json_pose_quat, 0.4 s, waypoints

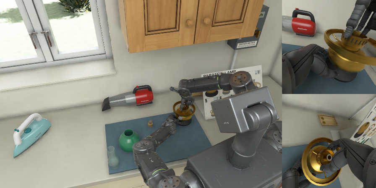R 612 -215 126, -9 23 -97, 40 -88 -25, 52, tips 13 7 105, 21 71 105, 6 72 105, -9 36 47, -18 35 42. L 608 -172 32, 6 -77 -64, -100 -7 -1, 33, tips 17 -8 104, 16 -70 105, 6 -37 61, -9 -34 55, -18 -33 49. Base. Camera -164 398 1030, 71 -30 -63, -42 -90 -5
{"right": {"position": [0.612, -0.215, 0.126], "rotation": [0.123, -0.970, -0.210, 0.021], "gripper": 0.052, "thumb": [0.013, 0.007, 0.105], "index": [0.021, 0.071, 0.105], "middle": [0.006, 0.072, 0.105], "ring": [-0.009, 0.036, 0.047], "little": [-0.018, 0.035, 0.042]}, "left": {"position": [0.608, -0.172, 0.032], "rotation": [0.288, 0.662, -0.616, 0.315], "gripper": 0.033, "thumb": [0.017, -0.008, 0.104], "index": [0.016, -0.070, 0.105], "middle": [0.006, -0.037, 0.061], "ring": [-0.009, -0.034, 0.055], "little": [-0.018, -0.033, 0.049]}, "base": [0.000, 0.000, 0.000]}

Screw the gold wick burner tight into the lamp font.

{"right": {"position": [0.610, -0.217, 0.124], "rotation": [0.114, -0.847, -0.514, 0.067], "gripper": 0.058, "thumb": [0.012, 0.004, 0.105], "index": [0.021, 0.075, 0.105], "middle": [0.006, 0.076, 0.105], "ring": [-0.009, 0.035, 0.047], "little": [-0.018, 0.035, 0.043]}, "left": {"position": [0.607, -0.173, 0.026], "rotation": [0.287, 0.665, -0.615, 0.310], "gripper": 0.031, "thumb": [0.013, -0.010, 0.104], "index": [0.013, -0.070, 0.105], "little": [-0.017, -0.033, 0.049]}}
